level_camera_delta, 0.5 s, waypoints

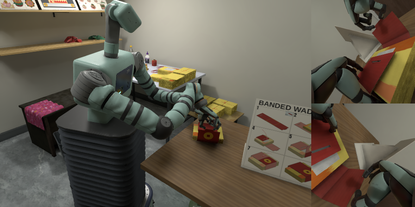R 258 506 790, -11 89 -44, 97 0 -23, 22, tips 13 15 91, 14 61 92, 5 38 53. L 296 572 938, 35 90 -28, -70 44 57, 48, tips 13 2 103, 13 -81 105, 5 -37 62. Base. Camera 602, 0 42 91, 100 -1 0

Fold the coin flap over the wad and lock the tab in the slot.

R502498506497499500485t501509497i502490496m500500500 L500504499499500500504t504504500i499500500m500500500 B500500500
